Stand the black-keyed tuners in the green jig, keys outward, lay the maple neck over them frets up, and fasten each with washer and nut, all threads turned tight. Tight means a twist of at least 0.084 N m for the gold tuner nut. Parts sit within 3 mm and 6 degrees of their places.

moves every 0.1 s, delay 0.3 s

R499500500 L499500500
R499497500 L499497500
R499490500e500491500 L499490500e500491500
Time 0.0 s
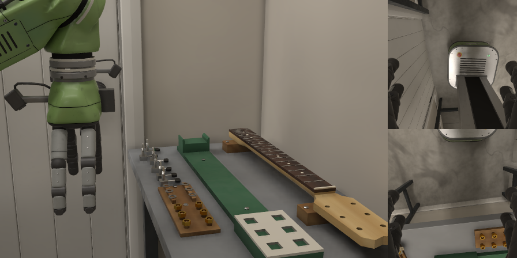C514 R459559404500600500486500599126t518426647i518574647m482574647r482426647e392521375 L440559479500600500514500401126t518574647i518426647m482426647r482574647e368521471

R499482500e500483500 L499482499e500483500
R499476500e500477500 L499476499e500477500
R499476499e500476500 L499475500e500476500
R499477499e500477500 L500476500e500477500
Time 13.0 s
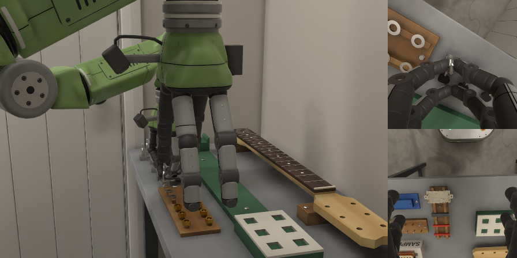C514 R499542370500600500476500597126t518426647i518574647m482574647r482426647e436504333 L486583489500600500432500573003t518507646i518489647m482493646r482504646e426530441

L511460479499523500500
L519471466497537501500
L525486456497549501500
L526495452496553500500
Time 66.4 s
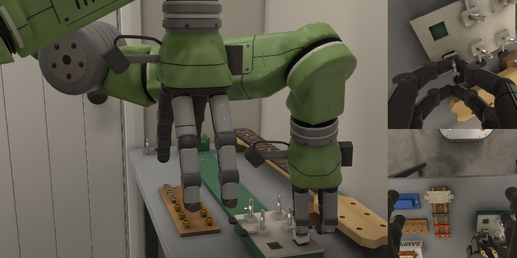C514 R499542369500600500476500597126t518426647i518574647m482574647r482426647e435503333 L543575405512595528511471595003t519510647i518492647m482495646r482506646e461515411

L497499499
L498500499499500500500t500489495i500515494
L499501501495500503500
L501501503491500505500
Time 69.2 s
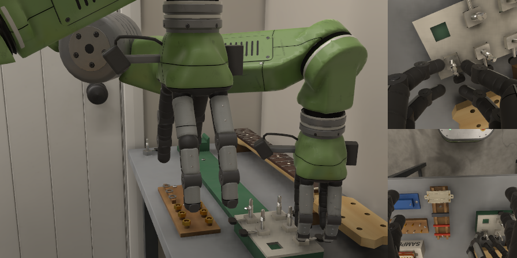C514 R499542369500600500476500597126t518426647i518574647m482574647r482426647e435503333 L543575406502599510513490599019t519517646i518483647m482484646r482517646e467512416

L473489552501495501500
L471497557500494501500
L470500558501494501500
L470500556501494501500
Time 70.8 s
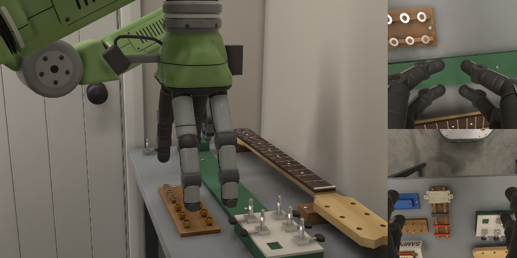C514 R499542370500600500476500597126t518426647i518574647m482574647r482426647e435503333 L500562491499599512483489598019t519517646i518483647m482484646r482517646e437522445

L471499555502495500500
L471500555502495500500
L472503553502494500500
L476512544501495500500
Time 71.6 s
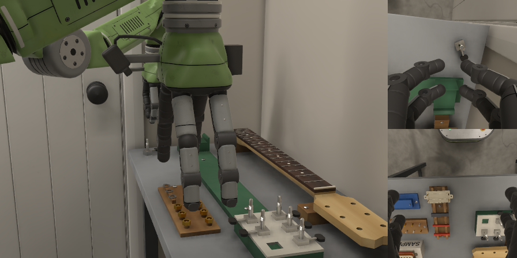C514 R499542370500600500476500597126t518426647i518574647m482574647r482426647e435503333 L475564538497599512467487593019t519517646i518483647m482484646r482517646e435517467

L500502498
hold
Le499495498
hold
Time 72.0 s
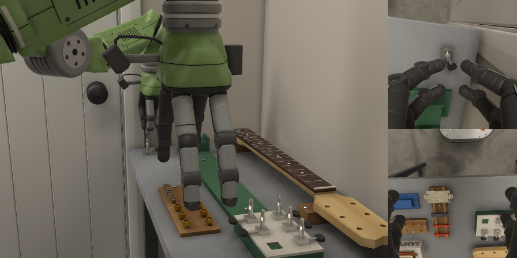C514 R499542370500600500476500597126t518426647i518574647m482574647r482426647e435503333 L472572543496599513465487593019t519517646i518483647m482484646r482517646e434517469

hold
L500507498
L500515498
L499519499
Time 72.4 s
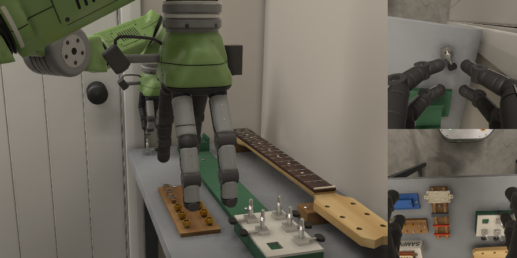C514 R499542370500600500476500597126t518426647i518574647m482574647r482426647e435503333 L472573543496599513465486593019t519517646i518483647m482484646r482517646e434517469

L499519499
L499514499
L499508499
L499503499
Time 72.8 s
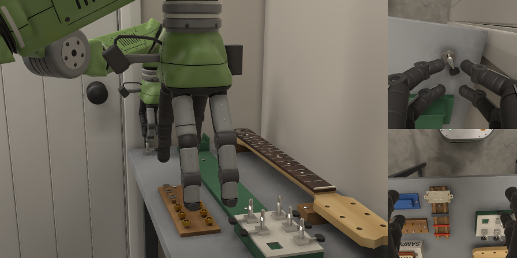C514 R499542370500600500476500597126t518426647i518574647m482574647r482426647e435503333 L472578542496599513465486593019t519517646i518483647m482484646r482517646e434518468

hold
hold
hold
hold
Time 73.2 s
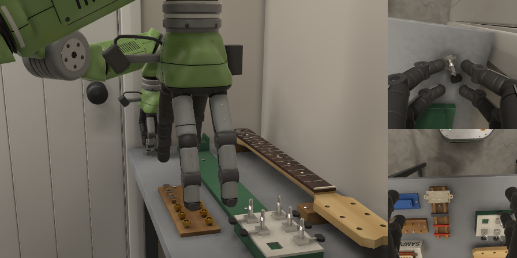C514 R499542370500600500476500597126t518426647i518574647m482574647r482426647e435503333 L472583543496599513465486593019t519517646i518483647m482484646r482517646e434519468

L500499498
L500499497
hold
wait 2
Lt500495500i500506499m500504500r500496500
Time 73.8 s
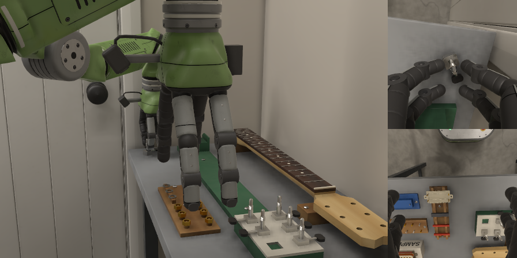C514 R499542370500600500476500597126t518426647i518574647m482574647r482426647e435503333 L472583542496599513465486593019t519517646i518483647m482484646r482517646e434519468

hold
Lt500495500i500506500m500504500r500496501
Lt500495500i500504500m500504500r500496500
Lt500495500i500504500m500504500r500496500
Lt500495500i500505500m500504500r500495500
Lt500501500i500501500m500505500r500496500
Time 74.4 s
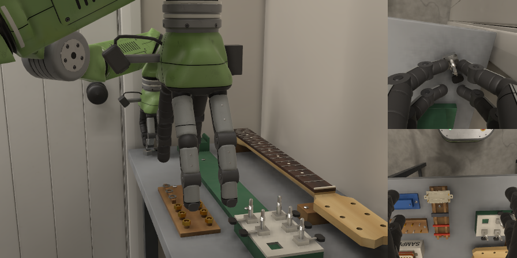C514 R499542370500600500476500597126t518426647i518574647m482574647r482426647e435503333 L472583542496599513465486593009t519512646i518488646m482487646r482514646e434519468

Li500500499m500505500r500495500
Li500500499m500505500r500495500
Lt500493498i500507498m500503498r500496498
Lt500490496i500513495m500508495r500492495
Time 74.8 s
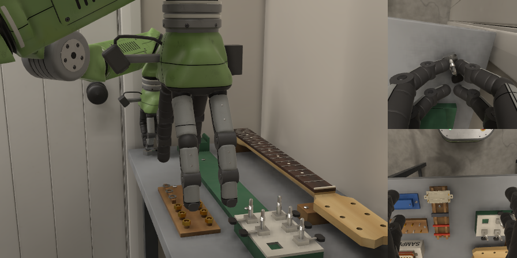C514 R499542370500600500476500597126t518426647i518574647m482574647r482426647e435503333 L472583542496599513465486593005t519510647i518489647m482491646r482509647e434519468

Lt500488495i500516493m500511493r500488493
hold
Lt500490496
hold
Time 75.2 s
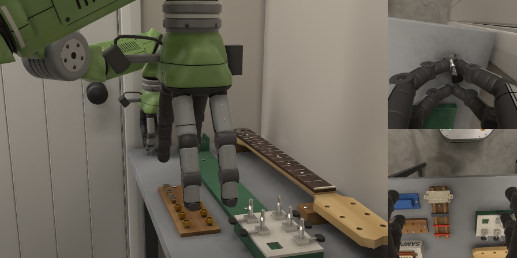C514 R499542370500600500476500597126t518426647i518574647m482574647r482426647e435503333 L473583542496599513465486593004t519509647i518490647m482494646r482506646e434519468

hold
L499488499
L499474498
L500458498500501500500
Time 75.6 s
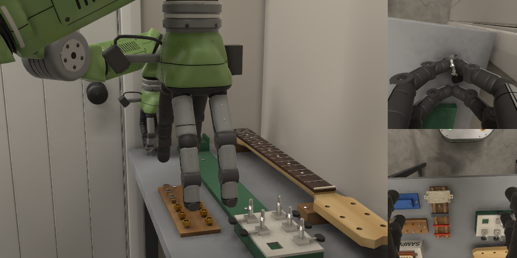C514 R499542370500600500476500597126t518426647i518574647m482574647r482426647e435503333 L472583542496599513465486593003t519509647i518490646m482494645r482506645e434519468

L503448493500504501500
L511457473499517503500
L519473451498532506500
L523487439498540508500
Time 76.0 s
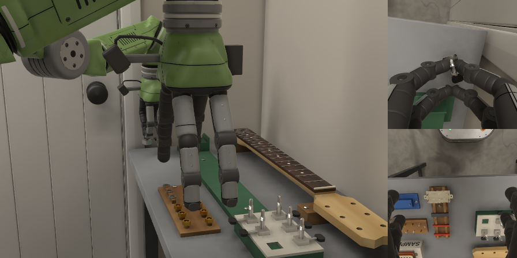C514 R499542370500600500476500597126t518426647i518574647m482574647r482426647e435503333 L473573542497599514465486593003t519509647i518490646m482494645r482506645e434518468

L525496436497542508500
L524500435496543508500
L522501436496542508500
L521501436496543508500
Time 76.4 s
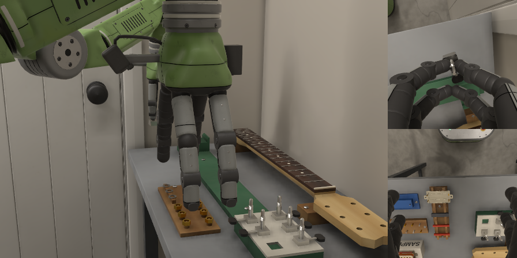C514 R499542370500600500476500597126t518426647i518574647m482574647r482426647e435503333 L480560524495599514506486599003t519509647i518490646m482494645r482506645e435517458

L520500437495543508500
L520500438495543508500
L519500438494543508500
L518500439494542508500
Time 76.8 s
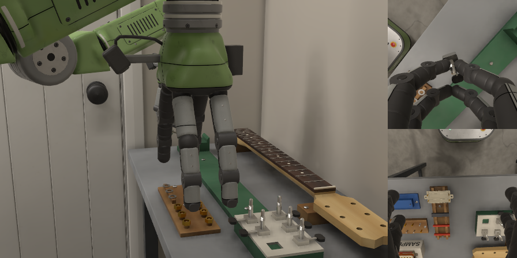C514 R499542370500600500476500597126t518426647i518574647m482574647r482426647e435503333 L490560497492599514566495575003t519509647i518490646m482494645r482506645e434517445

L518500440494542507500
L519499442493543507500
L518499443493543508500
L518498444493542507500
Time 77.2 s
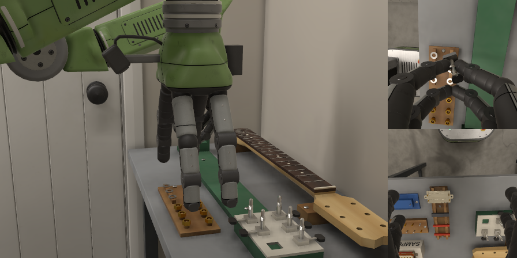C514 R499542370500600500476500597126t518426647i518574647m482574647r482426647e435503333 L499560470488598513597509521003t519509647i518490646m482494645r482506645e435514437

L519498445492542507500
L520498447492542507500
L521497447491542507500
L521498448491542507500
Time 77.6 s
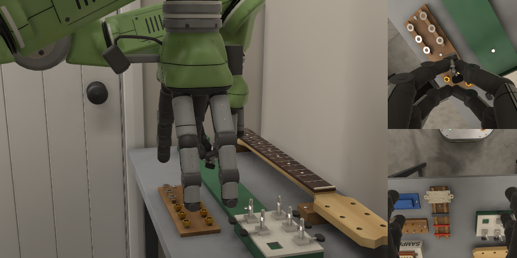C514 R499542369500600500476500597126t518426647i518574647m482574647r482426647e435503333 L508560445485598512588519457003t519509647i518490646m482494645r482506645e441508430

L522499449491541506500
L522505452491539505500
L520512458492535505500e528485481
L512521473494522503500
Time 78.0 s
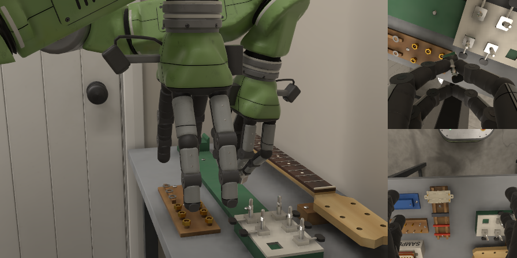C514 R499542369500600500476500597126t518426647i518574647m482574647r482426647e435503333 L516559425481597512549520415003t519509647i518490646m482494645r482506645e452501423

L506528487496510501500
L501525497498504499500
L499516501
L498508501
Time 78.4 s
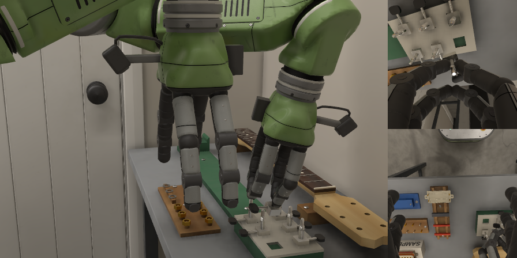C514 R499542369500600500476500597126t518426647i518574647m482574647r482426647e435503333 L525563406478597512496511401003t519509647i518490646m482494645r482506645e464496415

L499502501
hold
hold
hold
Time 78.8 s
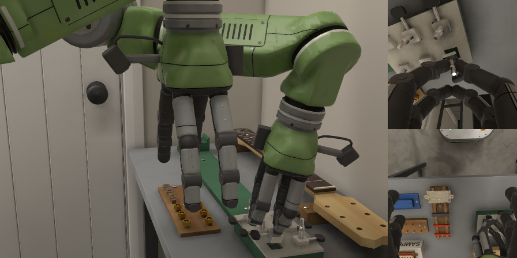C514 R499542369500600500476500597126t518426647i518574647m482574647r482426647e435503333 L526573404478597511490509401003t519509647i518490646m482494645r482506645e465500414

hold
L498499501
L498500502
hold
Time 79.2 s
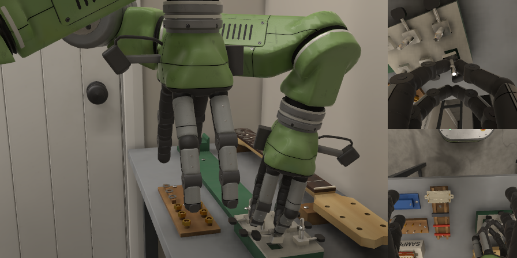C514 R499542369500600500476500597126t518426647i518574647m482574647r482426647e435503333 L526573404479597511490509401003t519509647i518490646m482494645r482506645e465500414

hold
hold
L499502501495499502500
L500504501491498503500
L500504501493499502500
